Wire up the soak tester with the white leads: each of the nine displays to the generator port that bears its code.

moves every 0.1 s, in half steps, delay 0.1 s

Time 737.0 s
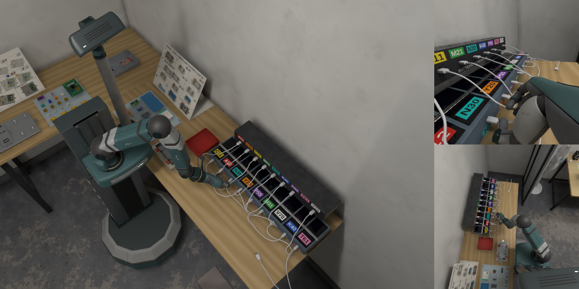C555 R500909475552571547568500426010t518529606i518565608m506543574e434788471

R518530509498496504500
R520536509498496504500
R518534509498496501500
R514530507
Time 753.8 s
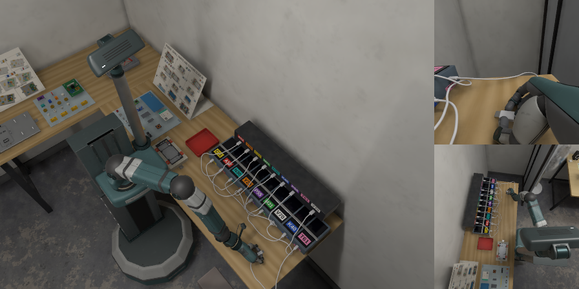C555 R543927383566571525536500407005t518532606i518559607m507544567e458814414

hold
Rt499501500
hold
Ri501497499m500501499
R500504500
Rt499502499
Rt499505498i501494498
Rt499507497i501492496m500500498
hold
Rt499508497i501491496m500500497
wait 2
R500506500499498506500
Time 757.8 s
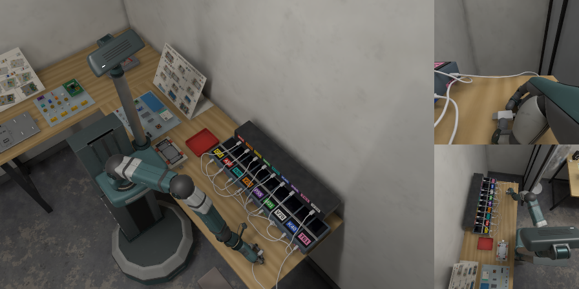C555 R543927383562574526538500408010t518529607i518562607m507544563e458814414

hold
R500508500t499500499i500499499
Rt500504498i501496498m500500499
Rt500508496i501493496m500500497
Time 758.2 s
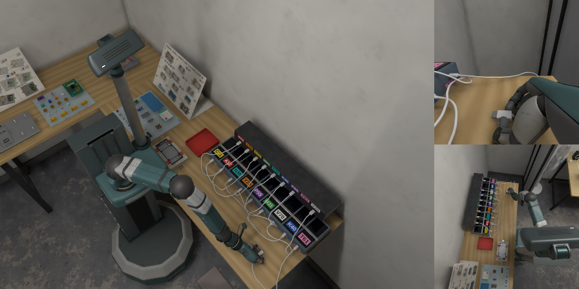C555 R543927383562574525538500408006t518531607i518561607m506543573e458814414

Rt500509496i501492496
R498504501i501492497m500500497
R498500501m500500497
R498490501m500500497
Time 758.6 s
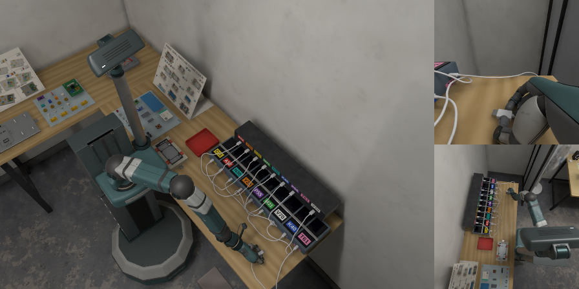C555 R543927383562574526538500408004t519533606i518560607m506543570e458814414

R500482500m500500497
R500480500t500505498i501495498m500500497
R500486500t500503499i501497499m500500497
hold
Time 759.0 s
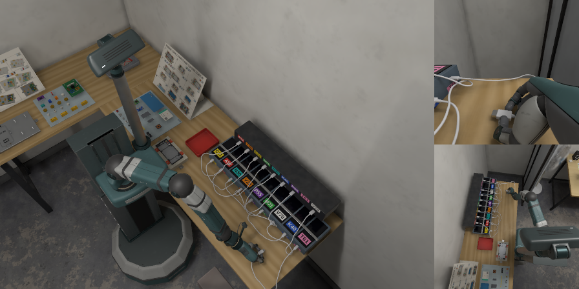C555 R543924383562574526538500408004t518532607i518560608m506543565e457811414

Rm500501498
R500498500
hold
hold
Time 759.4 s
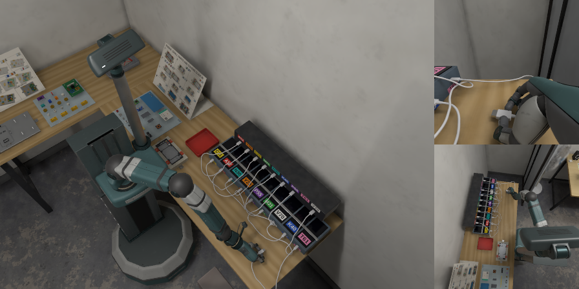C555 R543923383562574526538500408005t518532607i519560608m506544563e457810414

hold
R504486505t500505497i500495497
R510470510500498500500t500506497i501494497m500501500
R519444520500496500500t500507497i501493497
R528426528500494500500
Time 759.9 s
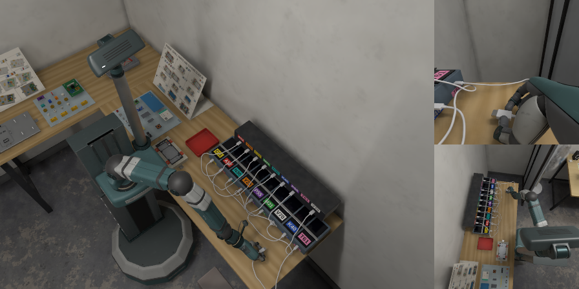C555 R545917385561574527539500408005t518533606i518560607m506545563e457806416

R543422537502492499500m500500499
R556434547502490499500i501493497
R571454558502488499500
R581470568500486497500
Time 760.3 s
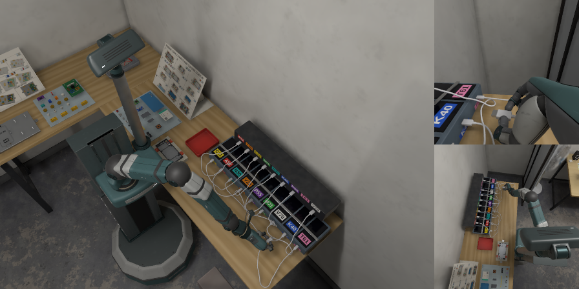C555 R554905393560574530544501410005t518532607i518560608m506545563e456799421

R584478574500486497500t500508496i501492496
R582480578502486499500t501510495i502491495
R579480580502486499500t501512494i502489494
R577480584500486497500t501513493i503488493
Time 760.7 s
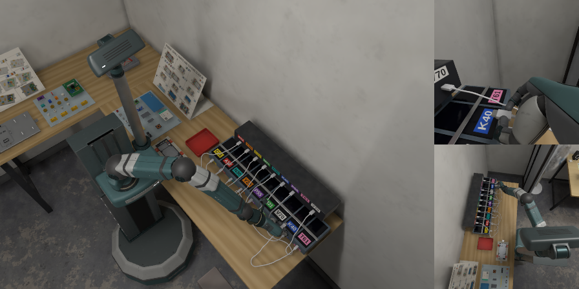C555 R571900408557573537553501415005t519533607i518560608m506545562e460803428

R574482584500486497500t501515492i503487493
R569484581502488499500t501516491i503485491
R557490567502490499500
R544498554500492497500t501516491
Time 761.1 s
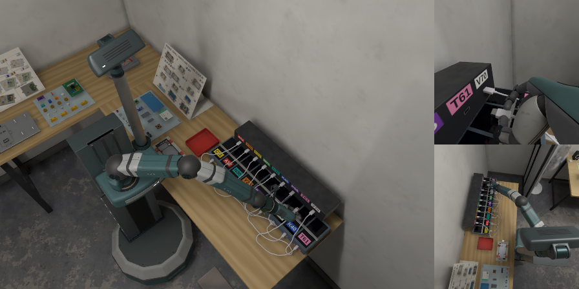C555 R585897425554572543561501421004t518533607i519559608m506545562e464811436

R528502534
R515504516502498499500t500513493i502489494
R508502506t500509495i501492496
Rt500508496i501493497
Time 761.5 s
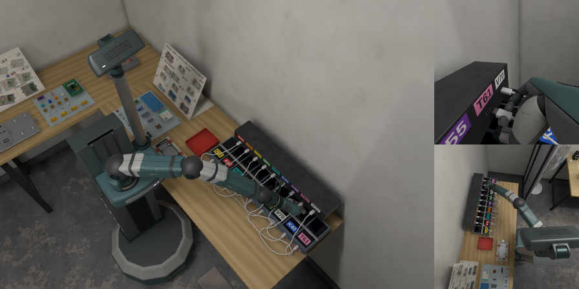C555 R591897431554572545563501423004t518533607i518559608m506545562e467818439

hold
hold
R499498498
hold
hold
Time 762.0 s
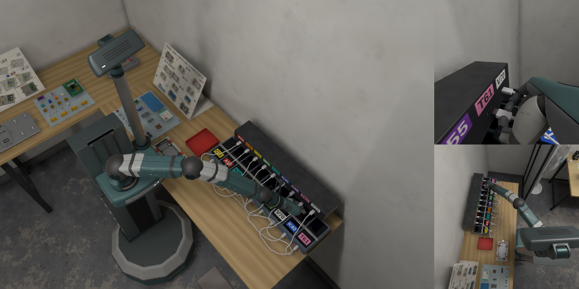C555 R591897432554572545563501423004t518533607i518559608m506545562e467818439

hold
R501500502497496503500t501509495i502491496
R505498503494494508500
R507498505492492509500t501510495i502491495
R505498503492492509500
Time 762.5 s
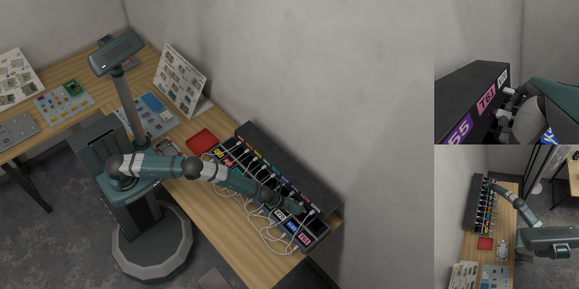C555 R592897432550575544565501424004t519533607i519559608m506545562e467819439

R505500503
R505500503
R504502502
hold
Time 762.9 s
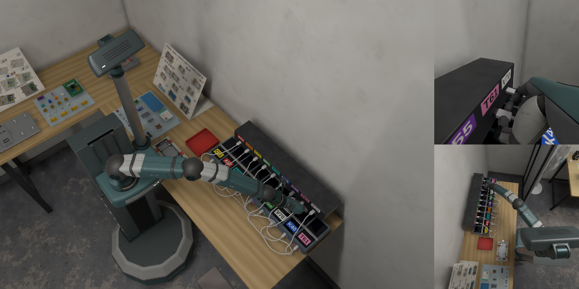C555 R593897433547577543567501426004t518533607i519559608m506545562e467821440

R501498502t501512494i502490494
R500496503t501514493i502488493
R501498504t501516492i502486492
R503500503t502517490i502484491
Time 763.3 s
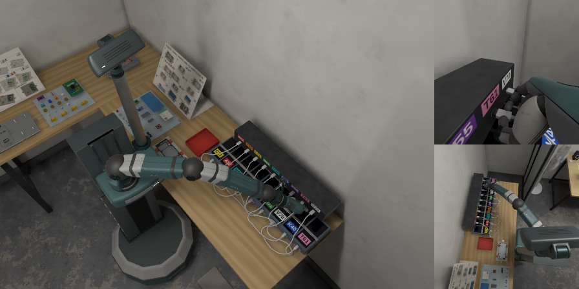C555 R593897433547577543567501426004t518533607i520559608m506545562e467821440

Rt502519488i502483489
Rt503520488i504482488
R503500500
hold
